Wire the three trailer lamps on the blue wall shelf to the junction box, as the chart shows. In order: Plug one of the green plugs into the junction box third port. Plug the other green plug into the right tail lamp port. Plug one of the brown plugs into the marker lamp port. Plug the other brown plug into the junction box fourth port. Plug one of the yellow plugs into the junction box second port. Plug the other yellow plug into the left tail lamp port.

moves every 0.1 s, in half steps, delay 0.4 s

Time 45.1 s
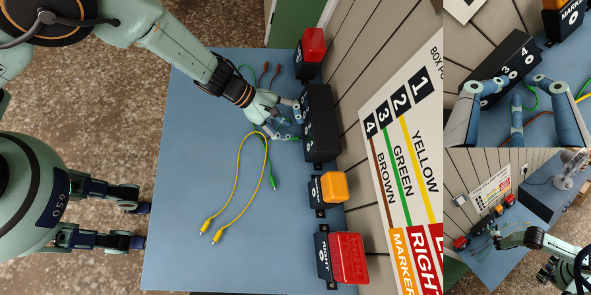C567 R547643328583551477444578472032t500476647i521512646m479512647e451540315

R471510490531494504500t500499500i501500500m499501500
R475514489530494505500t500500501i500500501m499501501
R484514491524496506500t500500501m499501501
R490516494517498505500
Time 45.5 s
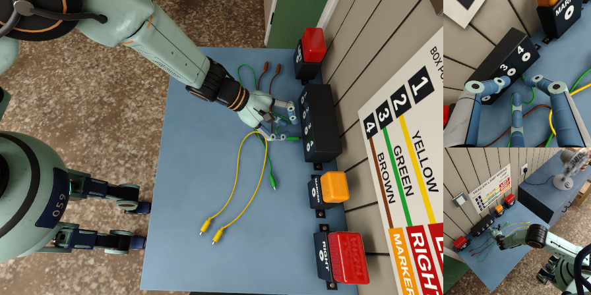C567 R542642328584553486445581479025t500478646i518510646m483510646e449535312

hold
R499504499
R501500499501500501500
hold
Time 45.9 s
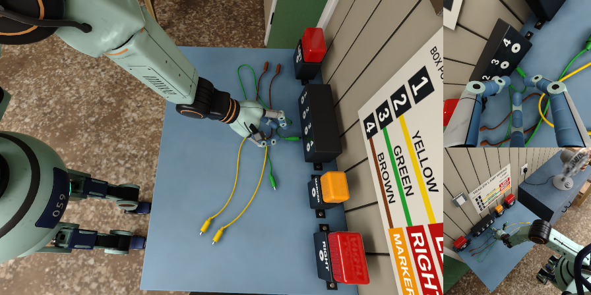C567 R537644326583556500444583495026t500479647i518510647m482511647e449531307

hold
R528508498
R556518497499498499500
R559524496
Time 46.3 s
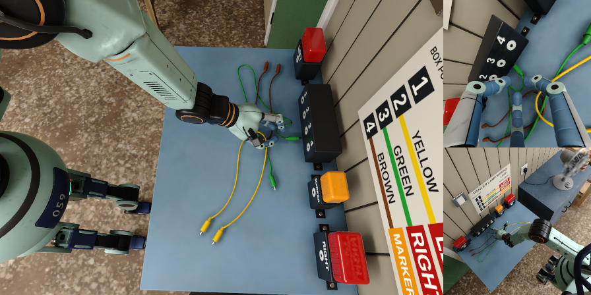C567 R536646325582558503443582498026t500479647i518510647m482511647e450531306

R546522496500498500500
R530518497
R514516499
R507514501
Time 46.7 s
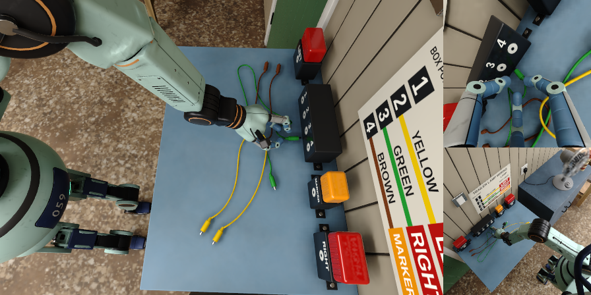C567 R542647325582557503443582498025t500479647i518510647m482511647e452535305

R503510500t500501500i499500500m501499500
Rt500504499i494497498m505498498
R501508501t500507497i491496496m508497496
R501510501t500508496i489495495m511496495
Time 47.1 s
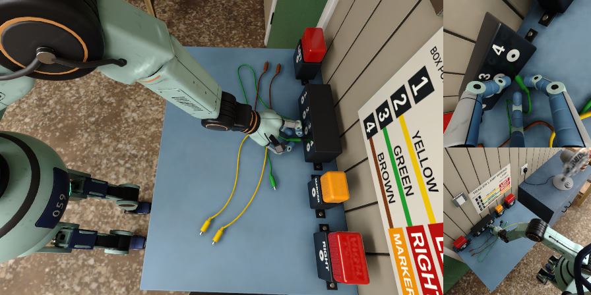C567 R549652325582558504443582497025t500479647i518510647m482510647e456541304

R501508499t500504499i495498498m506499499
R501506499t500503499i494498497m507500498
R501508499t500500501i497500499m505502500
Rt500502500i494498498m508500498
